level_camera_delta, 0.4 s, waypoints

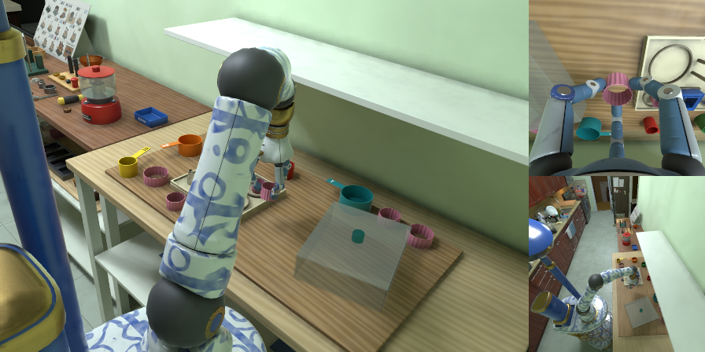R 53 591 909, 0 100 1, -31 -1 95, 40, tips 0 -27 146, 24 14 146, -25 14 146. Base. Camera 1585, 3 52 85, 100 -6 0

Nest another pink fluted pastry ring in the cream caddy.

R473530631510475494485t500508497i489494496m510494496 B500500500
